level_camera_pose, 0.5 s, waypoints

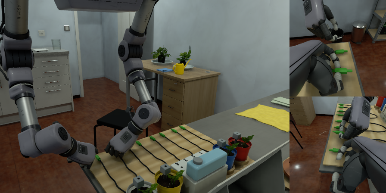R -235 503 700, -30 85 42, 92 13 37, 19, tips 15 23 109, 23 70 110, 5 43 74, -11 40 66, -27 38 60. L -121 512 778, -28 87 41, 66 -13 74, 2, tips 14 -32 108, 22 -55 109, 5 -43 70, -11 -40 62, -27 -38 56. Base. Camera 541, 0 32 95, 100 -1 0
R441626425470585542592513537019t500500500i500500500m500500500r500500500l500500500 L470628444472587541566487574002t500500500i500500500m500500500r500500500l500500500 B500500500

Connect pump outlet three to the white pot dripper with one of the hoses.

R454627434470586543592513537019m500499500 L485623451473588539566488574000t503490495i499510494m500500494r500499495l500499496
